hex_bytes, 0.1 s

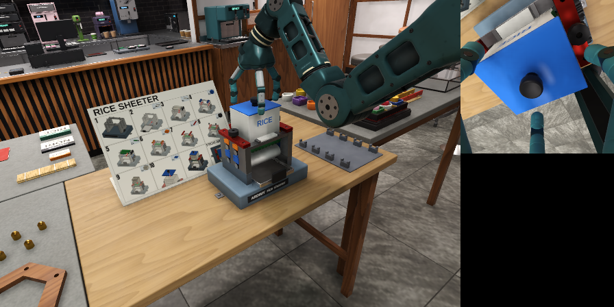R 57 251 743, 0 100 0, 90 0 -45, 118, tips 0 -71 153, 56 32 153, -57 33 153. Base. Camera 1311, -3 48 87, 100 7 0

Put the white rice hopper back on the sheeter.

7CA84D75487E84D7FE0C0800800800800800800800800800800800800
